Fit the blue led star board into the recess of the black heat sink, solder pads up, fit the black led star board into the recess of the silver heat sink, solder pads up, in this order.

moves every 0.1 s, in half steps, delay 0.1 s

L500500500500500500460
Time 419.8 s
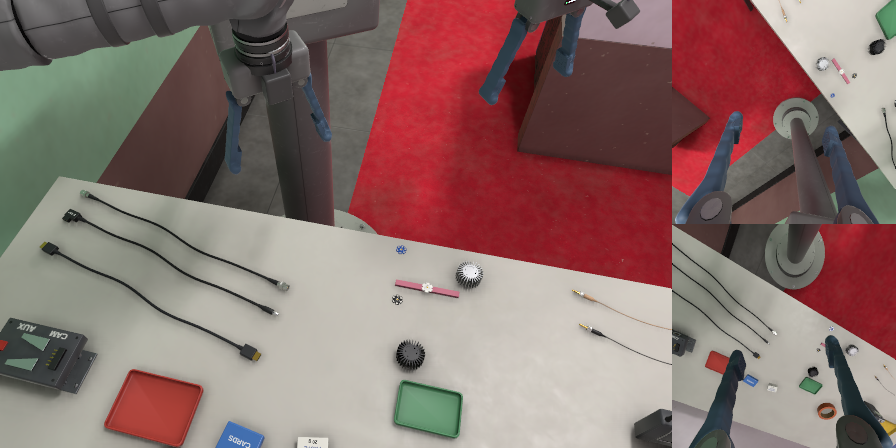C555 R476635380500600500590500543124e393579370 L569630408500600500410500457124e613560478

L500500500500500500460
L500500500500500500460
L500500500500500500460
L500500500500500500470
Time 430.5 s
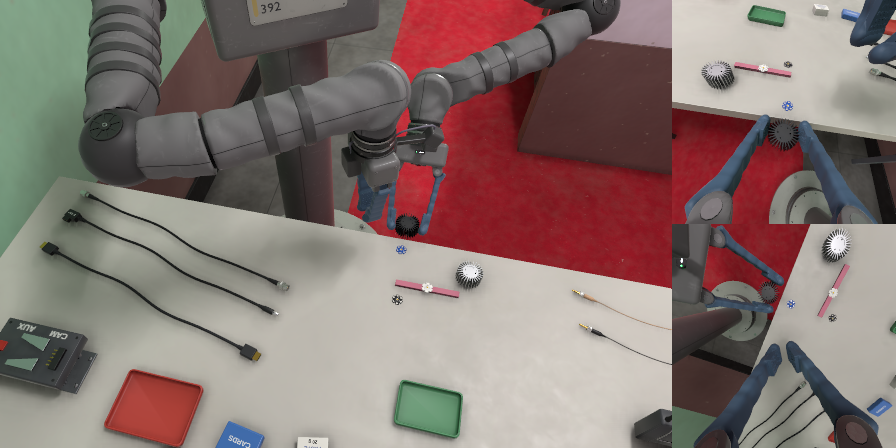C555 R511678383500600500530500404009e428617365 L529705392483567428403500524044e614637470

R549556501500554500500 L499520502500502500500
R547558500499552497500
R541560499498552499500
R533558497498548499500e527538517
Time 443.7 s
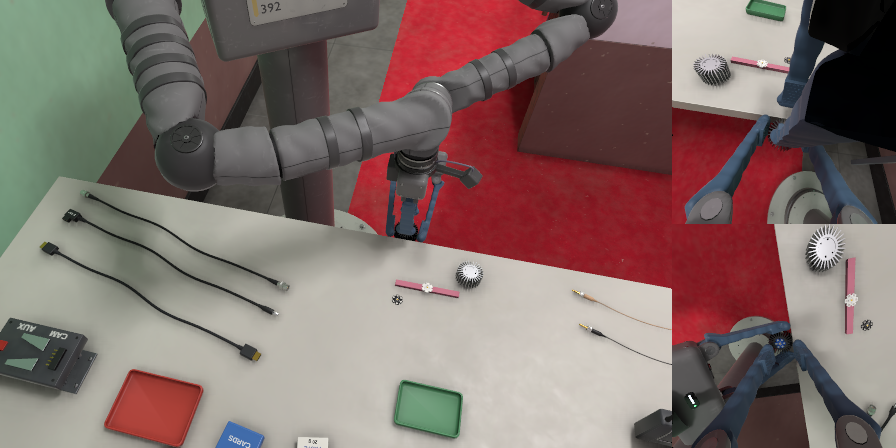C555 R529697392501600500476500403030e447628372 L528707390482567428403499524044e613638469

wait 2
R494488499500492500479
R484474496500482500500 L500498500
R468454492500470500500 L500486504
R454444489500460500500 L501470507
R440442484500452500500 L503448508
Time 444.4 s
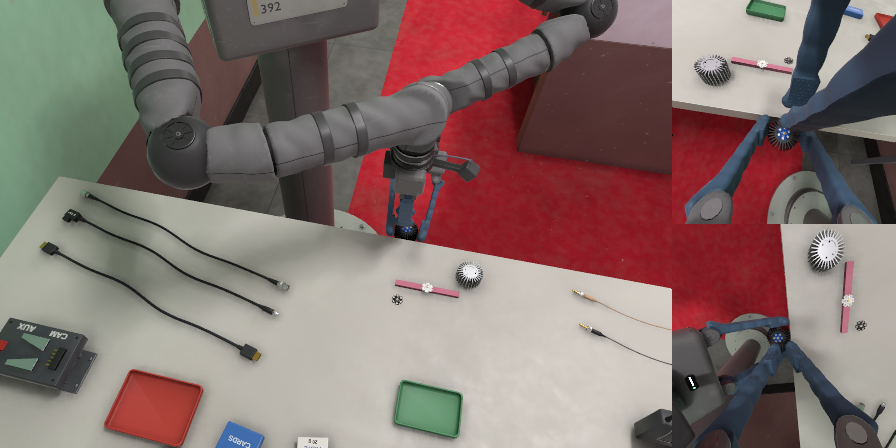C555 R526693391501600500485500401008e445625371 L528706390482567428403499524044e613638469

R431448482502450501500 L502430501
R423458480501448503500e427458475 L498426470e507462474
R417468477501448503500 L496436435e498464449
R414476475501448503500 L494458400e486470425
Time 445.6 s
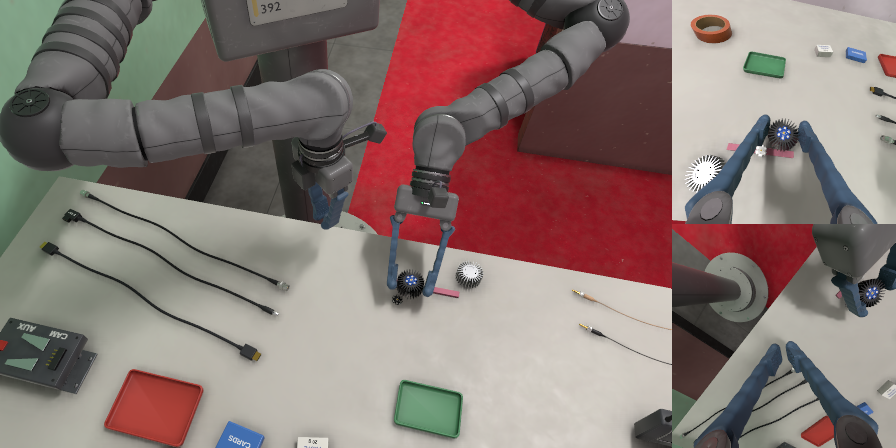C555 R489679380500600500561500421008e409607364 L526693351482567428403500525044e606628444

R410482473500448500500 L491500367
R410482473499448502500 L493510381
R413482472499448502500 L494524404
R412482474499448502500 L497538437e460512465
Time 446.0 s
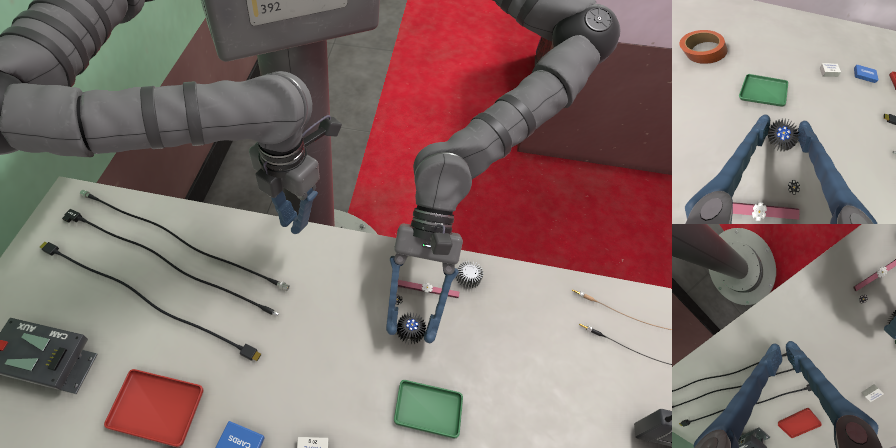C555 R476676376500600500580500441008e395602366 L524694332482567428403500525044e598626433

R414482475500450500500 L500546466
R422484477500454500500 L500542487
R432486480502460501500 L499532497
R446490483501468503500
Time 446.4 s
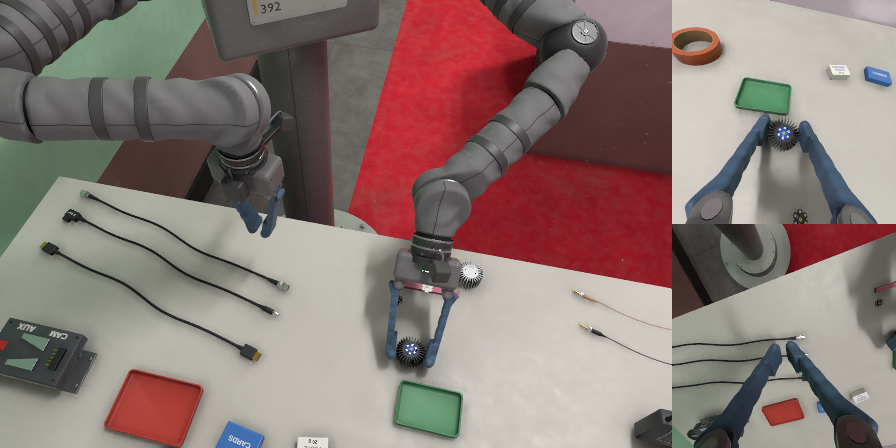C555 R463674373501600500593499463008e381597371 L524700325482567428403500525044e592628428

R459492487501476503500 L502510501500500500518
hold
R488496496
R496500498500498500500
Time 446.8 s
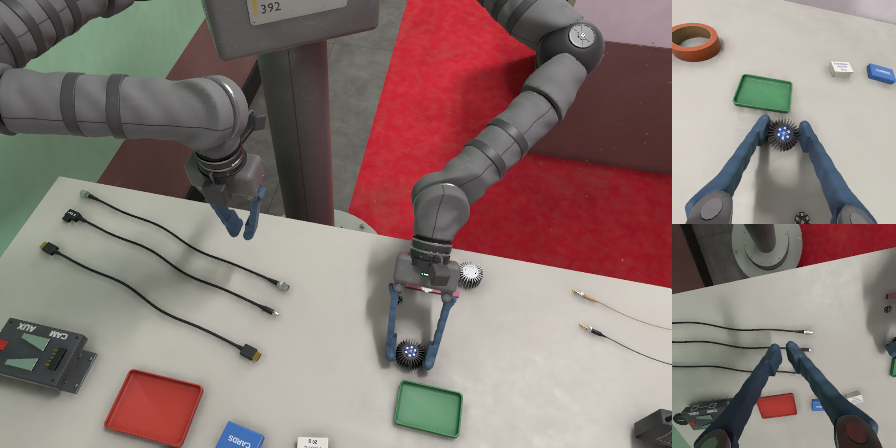C555 R457672371500600500597500475008e375595375 L524701325482567428403500525044e592630428

R498500499 L500500500
hold
hold
hold
L503476511
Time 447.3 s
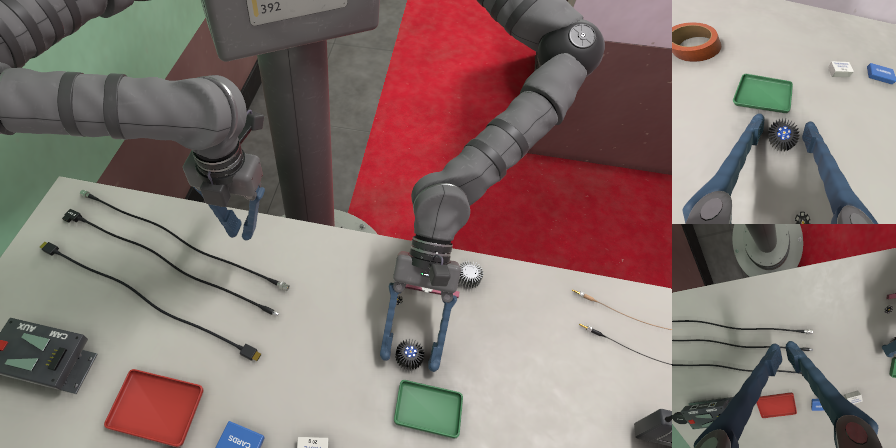C555 R456672371500600500597500476008e374595375 L524701325482567428403500525062e592630428

L508452524
L521426550
L535416571
L556432595e580454576
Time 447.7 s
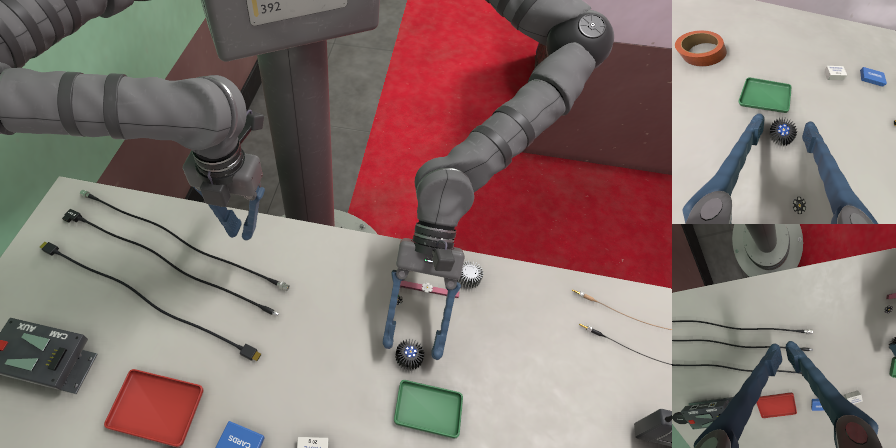C555 R456672371500600500597500476008e374595375 L526694330482567428403500525062e595627430

L573456611e586462598
L585480622e586472615
L591492627e581478629
L593496628
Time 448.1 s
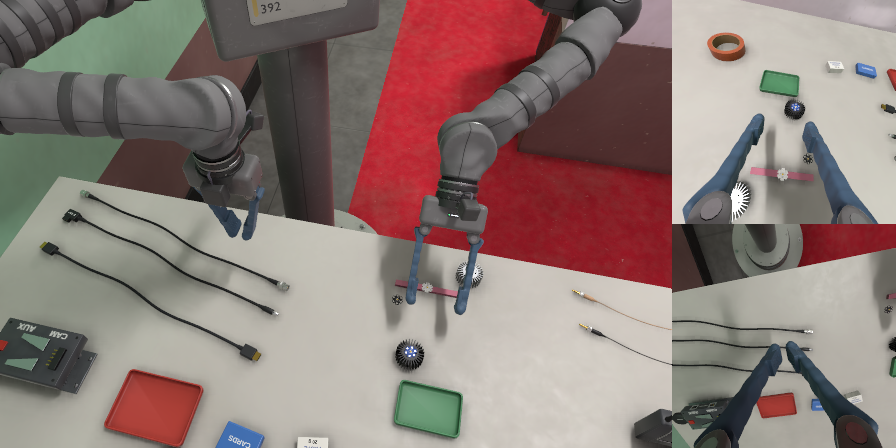C555 R456672371500600500597500476008e374595375 L536687346482567428403500524062e607621443

L591498627
L584498615500498500500
L574498600
L558500578
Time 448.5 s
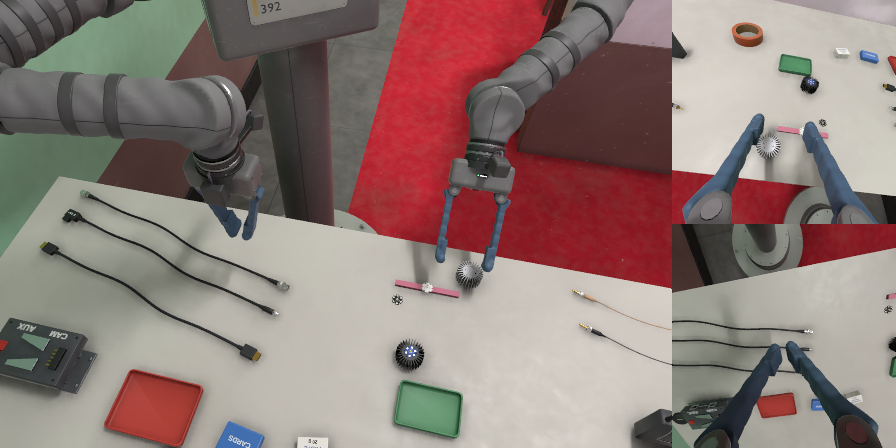C555 R456672371500600500597500476008e374595375 L550687364482566427403500524062e618618464

L542500558
L526500536
hold
hold
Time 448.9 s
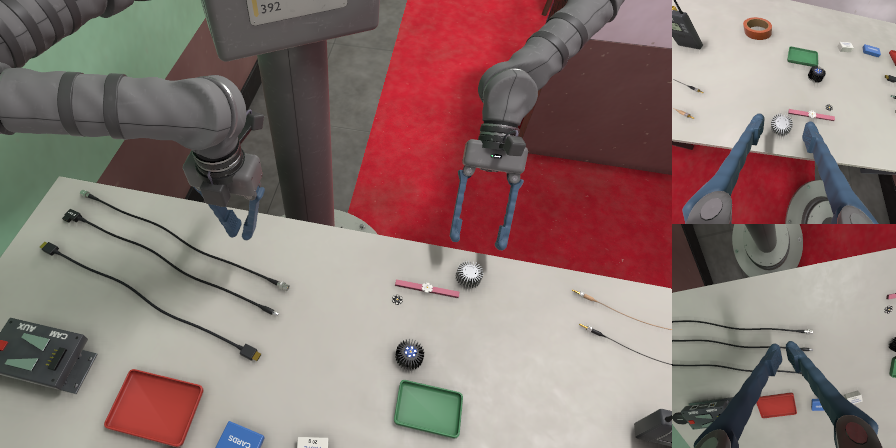C555 R456672371500600500597500476008e374595375 L557686373483566427403500524062e622616478

hold
hold
hold
L497518489
L493536478502500501500
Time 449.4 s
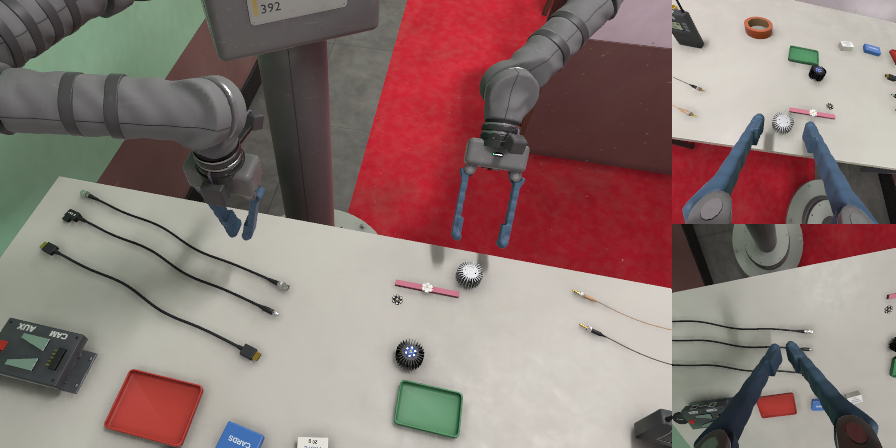C555 R456672371500600500597500476008e374595375 L557686374483567427403500524062e622616479

L491558466e486526454
L490568459
L489566460
L491558466
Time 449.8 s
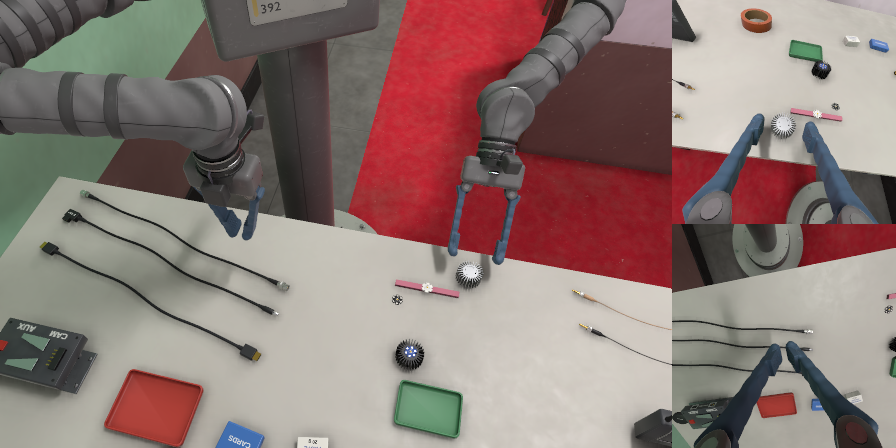C555 R456672371500600500597500476008e374595375 L556694369482567428403500524062e621619474

L494544472501502498500
L497532480
L498520487
L498510495500500500500
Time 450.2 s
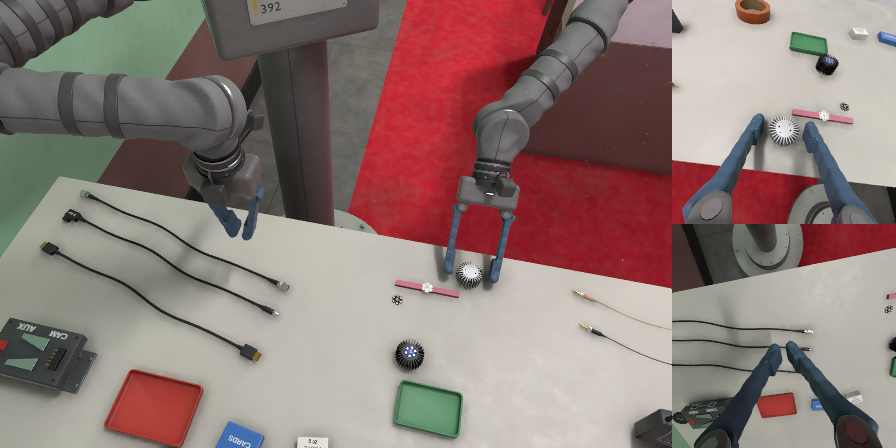C555 R456672371500600500597500476008e374595375 L555701364482567428403500524062e618624468

hold
hold
hold
L498502499500500500460
L498502499500500500460
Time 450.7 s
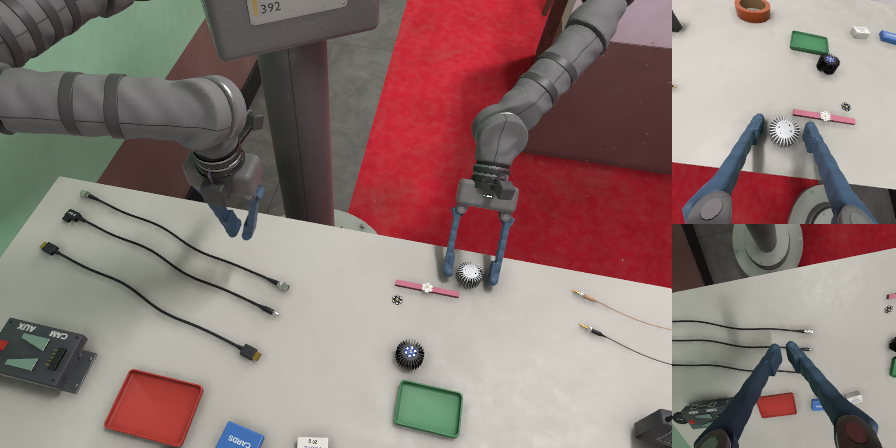C555 R456672371500600500597500476008e374595375 L555702364482567428403500524062e618625467

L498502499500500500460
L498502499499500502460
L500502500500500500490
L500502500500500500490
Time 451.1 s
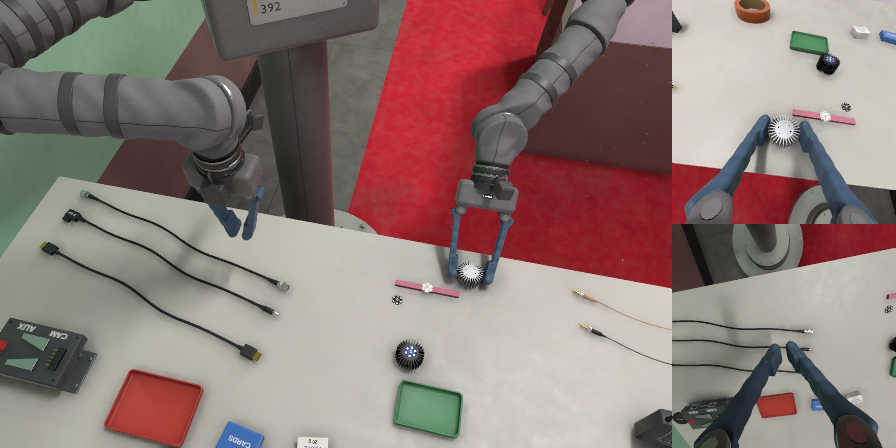C555 R456672371500600500597500476008e374595375 L554702364482567428403500524044e618625467

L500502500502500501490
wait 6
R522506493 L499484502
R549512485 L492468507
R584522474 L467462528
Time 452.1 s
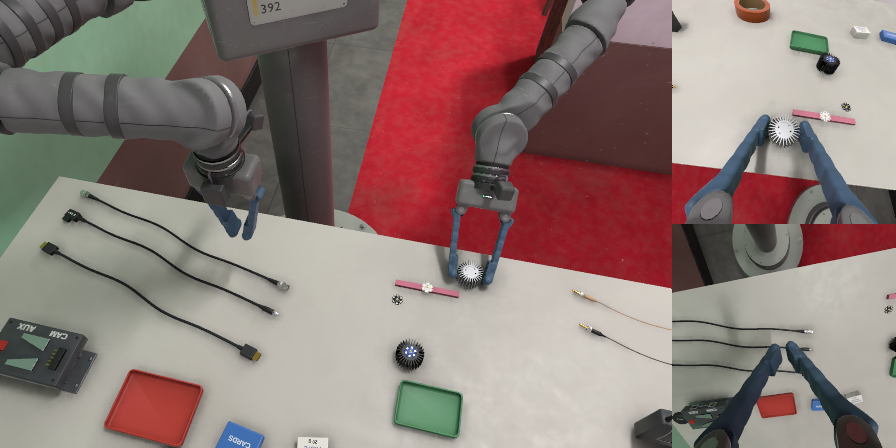C555 R457672370500600500597500476008e374595375 L554702364482568429403500524044e618624467

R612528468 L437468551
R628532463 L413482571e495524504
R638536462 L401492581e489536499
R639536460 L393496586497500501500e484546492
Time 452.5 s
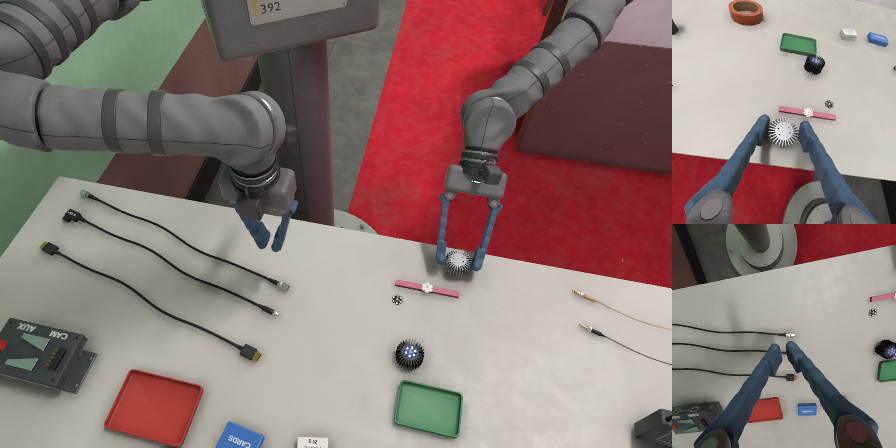C555 R471676366499600501597501476008e389597368 L547697370482568429403500524046e618625468

R641536459 L393498586
R641536459 L393498586
R641536459 L393500586
R639540460 L395506583e458578473
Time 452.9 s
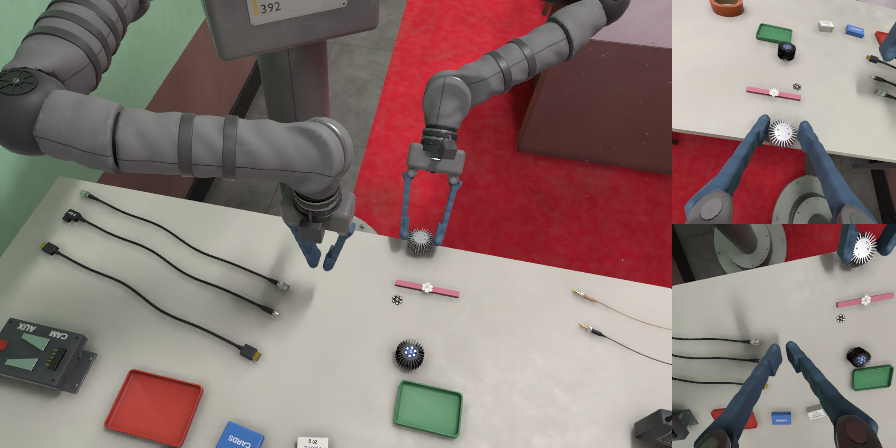C555 R492681360499600501597501476008e411601364 L532697383482567428403500524045e615632467

R634542460 L401518577e450582474
R614552468496498498500 L426540554e456570481
R591560473 L455560530
R561560483 L479564509
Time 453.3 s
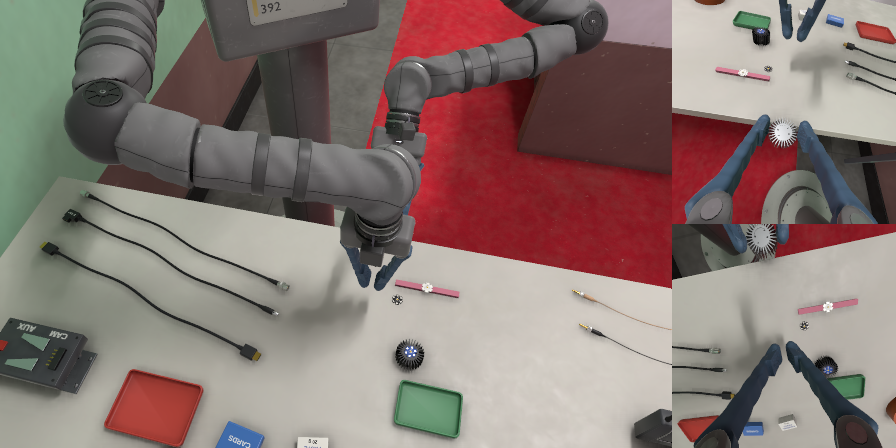C555 R512688354499600501597501476008e432605364 L517699395482567428403500524045e608644463

R538552488 L491556500
R519536494 L496536498
hold
hold
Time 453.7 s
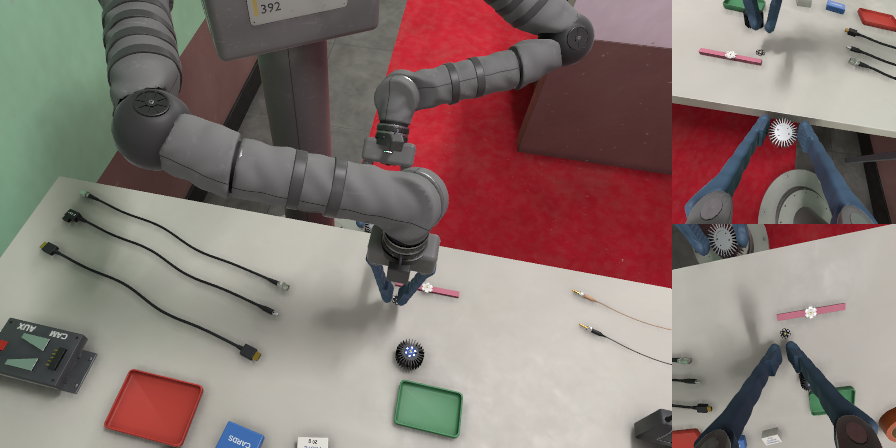C555 R520696352499600500597501477008e441611367 L514708396482567428403500524045e605649464

hold
hold
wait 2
L500500496
L499500493
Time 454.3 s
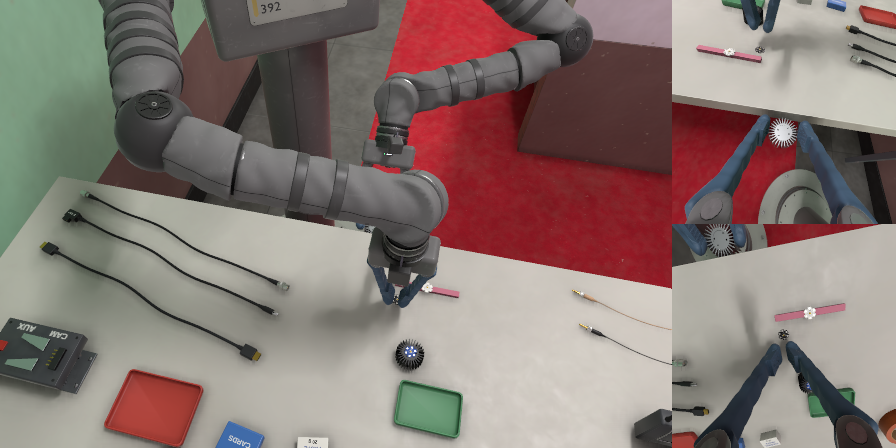C555 R520697351500600500597500477008e441612367 L514709396482567428403500524045e605650464

L498500490
L497500489
L500500500
hold
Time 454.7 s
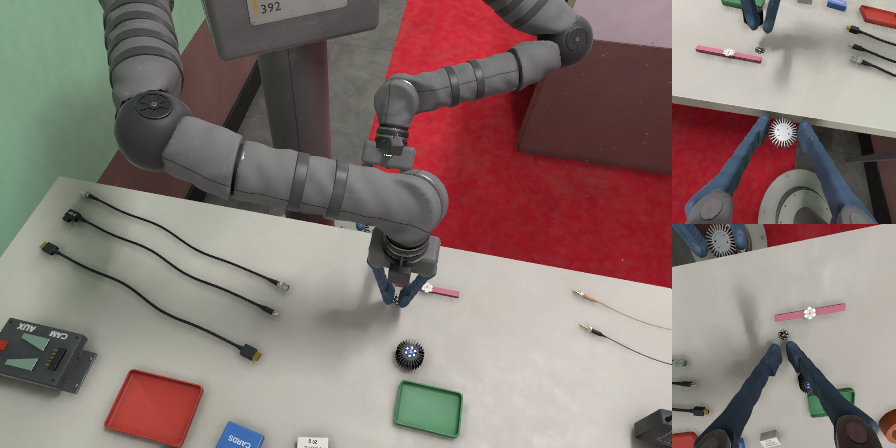C555 R520697352500600500597500477008e441612367 L514709395482567428403500524045e605650463

hold
hold
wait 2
R499502502
R501510507
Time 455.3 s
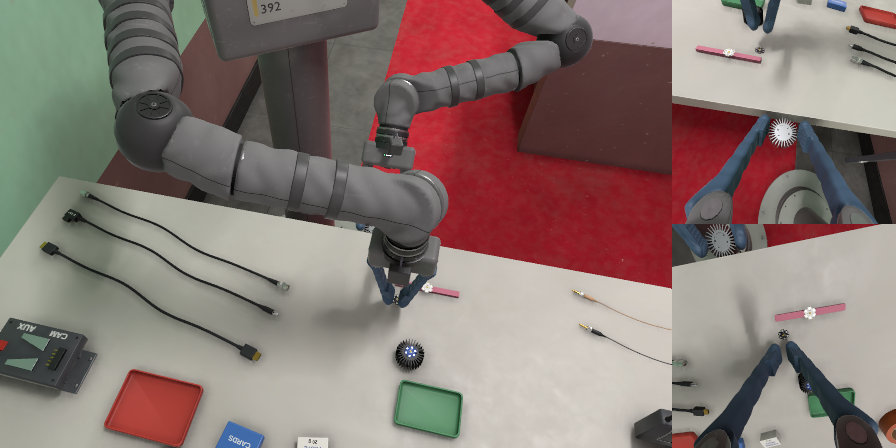C555 R520697351500600500597500477008e441612367 L514709395482567428403500524045e605650463

R503522515
R505532521
R506538523
R504536518500502500500
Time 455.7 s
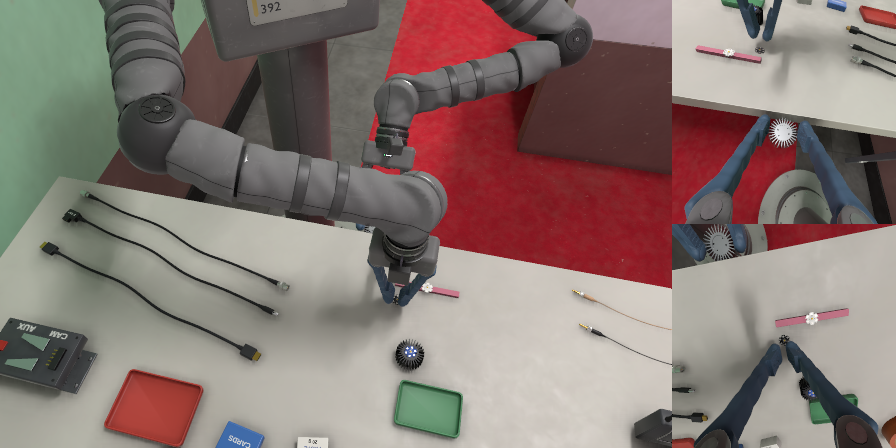C555 R521700354500600500597500477008e441613367 L514709395482567428403500524045e605650463

R501530512
hold
hold
R500504500
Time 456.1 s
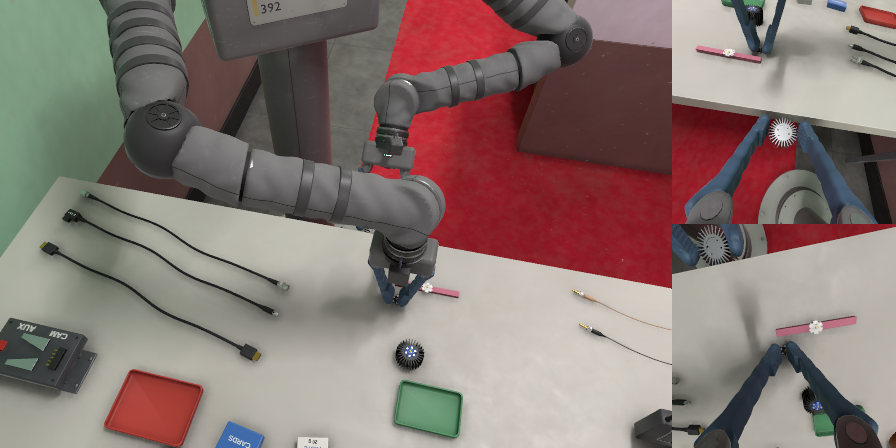C555 R521704355500600500597500476008e442616368 L514709395482567428403500524045e605650463

hold
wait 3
R500502500
R500506500
R500508500
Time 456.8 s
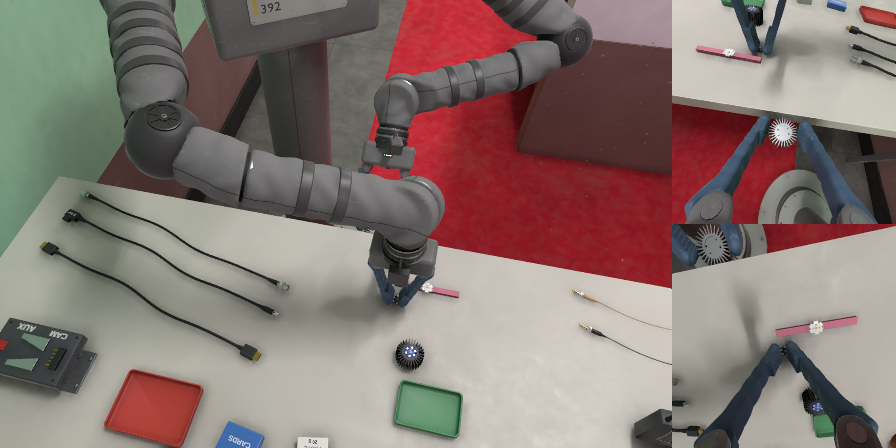C555 R521705355500600500597500476008e442616368 L514709395482567428403500524045e605650463

R500510500
R495510502500506500500
R487508502502512501500
R479508505502526501500
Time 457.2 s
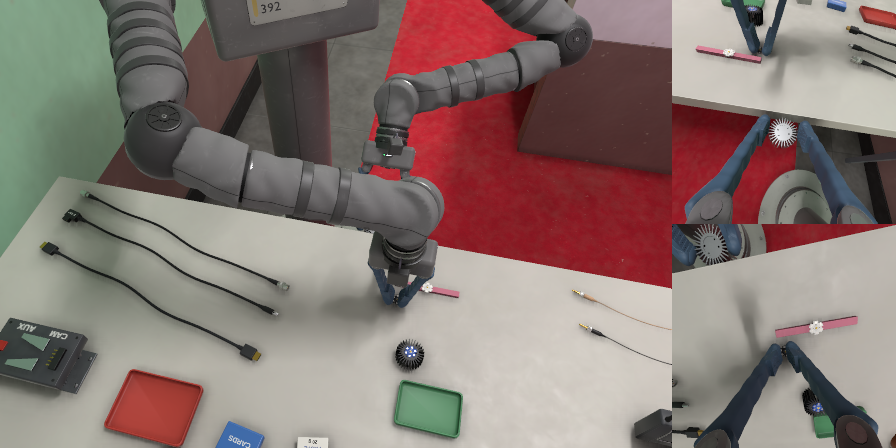C555 R521705355500600499597500475008e442617368 L514709395482567428403500524045e605650463

R471508507502536501500
R468508513502546501500
R469508515502550501500
R470508518502552501500
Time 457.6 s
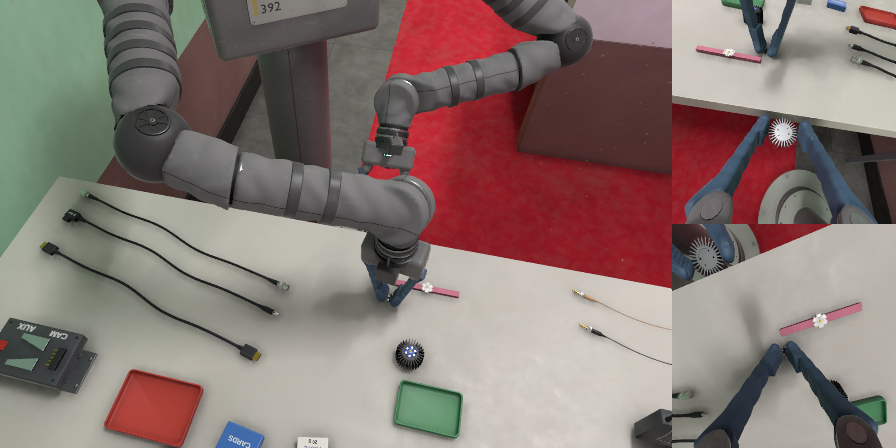C555 R518705356501600500591499458008e438617367 L514709395482567428403500524045e605650463

R471508521502552501500
R473510522502552501500 L500498500
R474510524502554501500
R474508527501554503500
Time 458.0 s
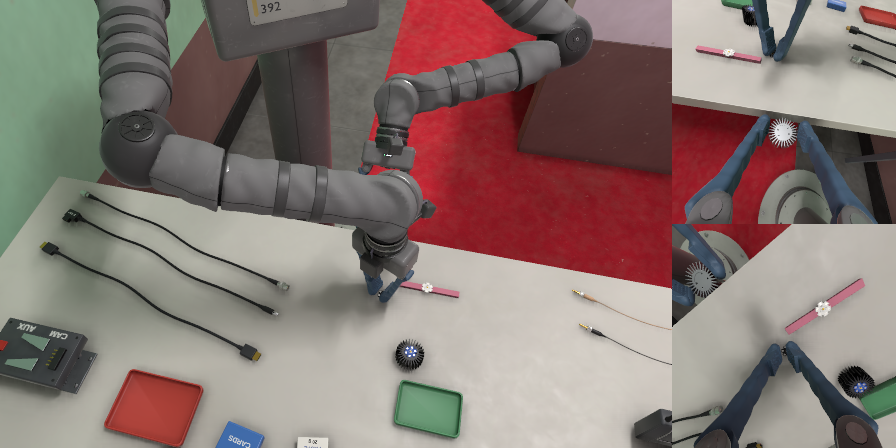C555 R514705359501600500576499435008e434618366 L514709395482567428403500524045e605650463

R476508528501554503500
R478508529502552501500
R480508530502552501500
R481508531502552501500
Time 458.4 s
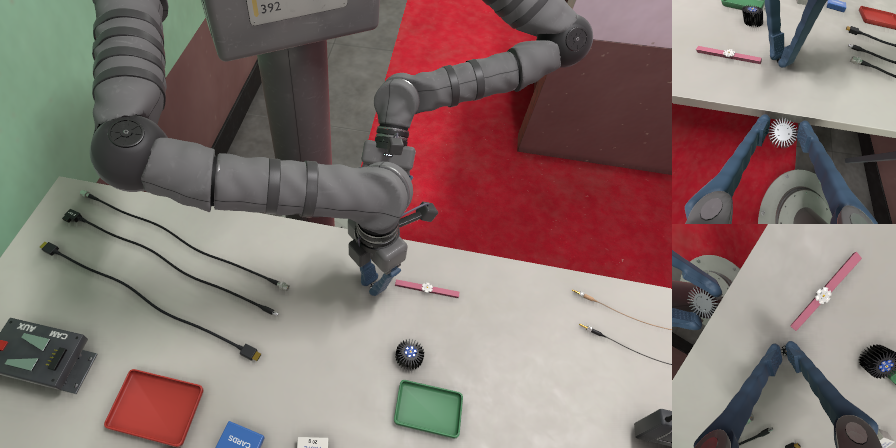C555 R511705363501600499556499417008e430620366 L514708395482567428403500524045e605650463

R485508533502552501500
R487508534502552501500
R491508534502552501500
R493506535504554502500
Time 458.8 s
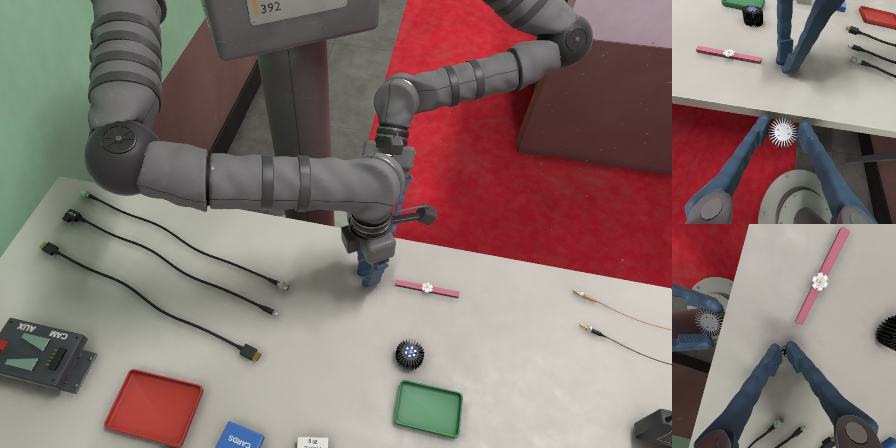C555 R509705367501600499531499405008e427622366 L514708395482567428403500524045e605650463

R496506534504554502500
R497506535504554502500
R499506536502552501500
R502508535502552501500
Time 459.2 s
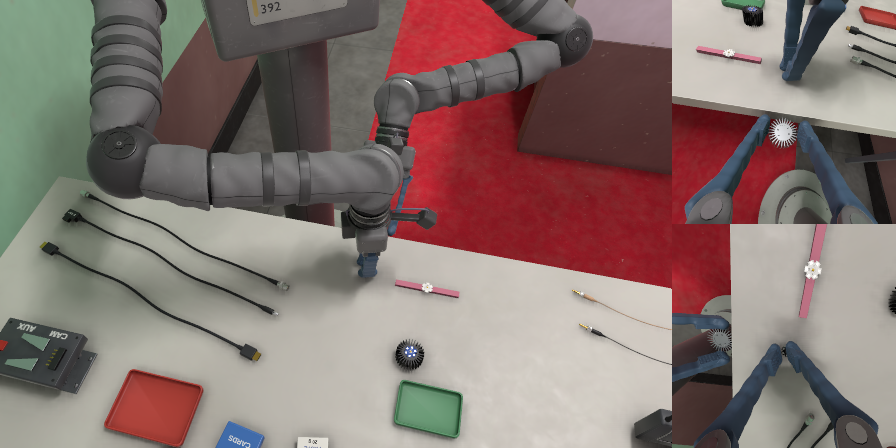C555 R509705372500600500504500400008e427625367 L514708395482567428403500524045e605650463

R505506534502550501500
R506506535502538501500
R508506536503524499500
R509506539501512498500
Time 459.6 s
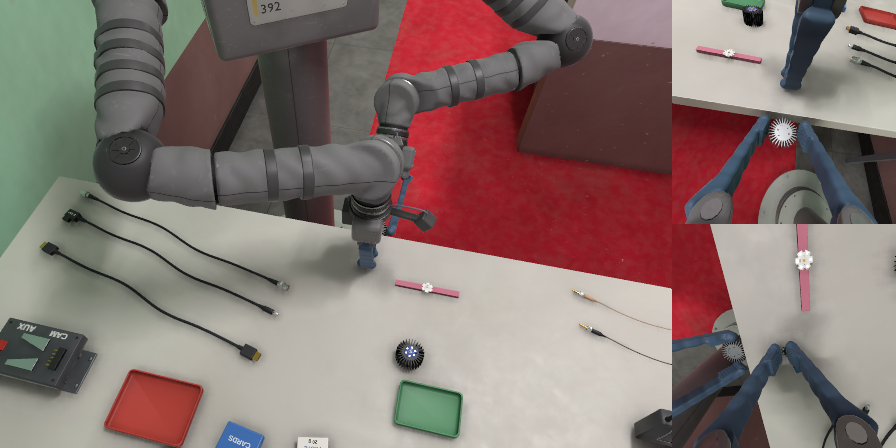C555 R509705376500600500480500402008e427628368 L514708395482567428403500524045e605650463

R508506540
R510504541
R508504540
R508506540502500501500
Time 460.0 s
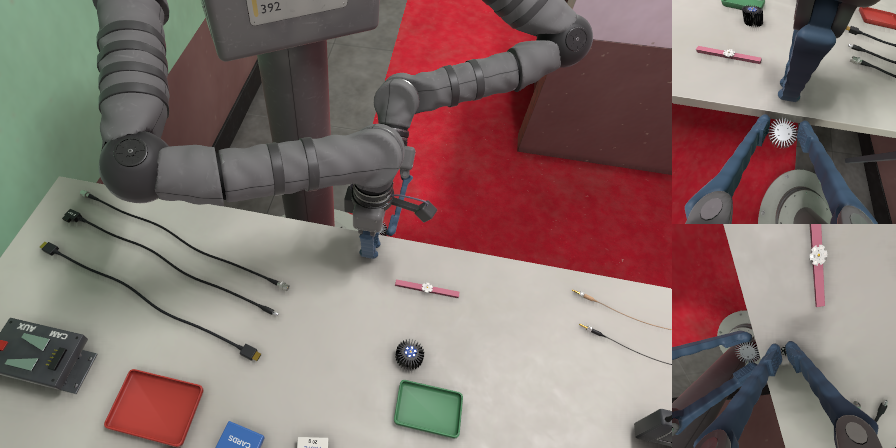C555 R511705382500600500476500403008e429629368 L514708395482567428403500524045e605650463

R509506539
R511504540
R509504539
R508504536
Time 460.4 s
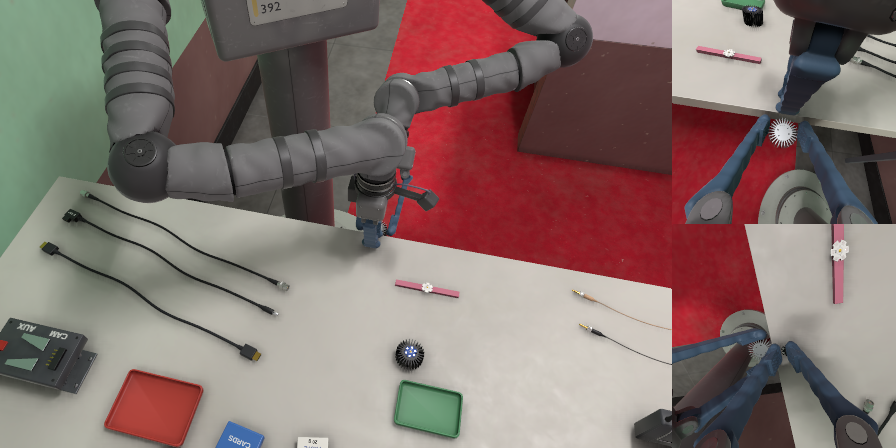C555 R512705388500600500476500403008e431630369 L514708395482567428403500524045e605650463

R507504529
R506506523
hold
R502504510
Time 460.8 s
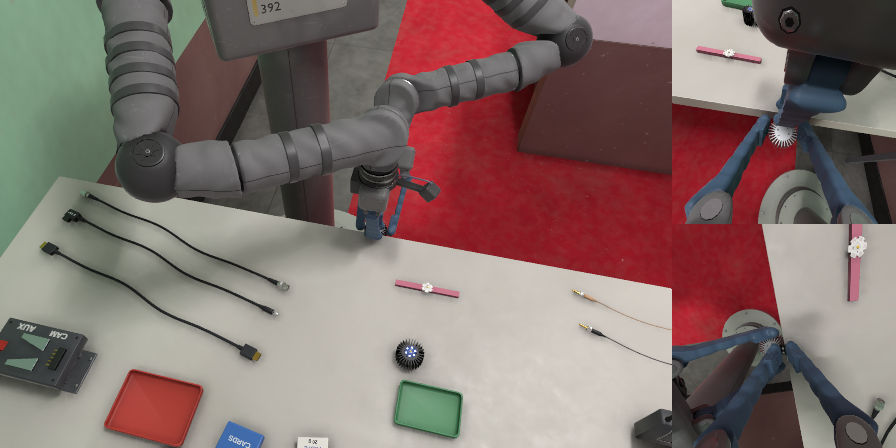C555 R513705392500600500476500403008e433630369 L514708395482567428403500524045e605650463

hold
hold
hold
R500490500
